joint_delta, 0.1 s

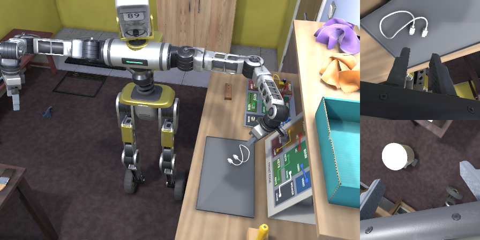R joints 126 81 -98 108 -91 105 -108, 396 -433 341, 27 -16 -95, -73 -68 -9, 110. L joints 80 89 -81 75 107 -100 35, 325 545 174, -10 -32 -94, 75 -64 13, 30. Torso joints 482. Base. Camera 1231 379 1167, -70 -11 -70, -15 99 0

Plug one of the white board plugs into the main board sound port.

L479397490362560425468500 B500500500
